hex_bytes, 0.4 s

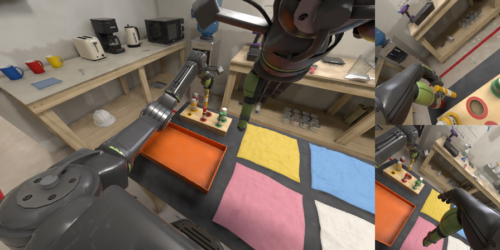R 138 177 227, 0 100 0, 49 0 87, 96, tips 15 -12 123, 21 106 124, 4 106 125, -13 107 122, -28 104 102. L 113 373 641, 0 100 1, -58 1 -81, 10, tips 15 -33 125, 24 -58 125, 6 -59 126, -10 -41 56, -21 -42 51. Base. Head 30 45. Camera 520, 0 71 71, 100 0 0

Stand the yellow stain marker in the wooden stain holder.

7FC801800800800800000800800800800800800800800800800800800800800800812A167417FE7F2AF7FFF8007F48008018197FC7F980D8008057EA7F8800800800800800800800800
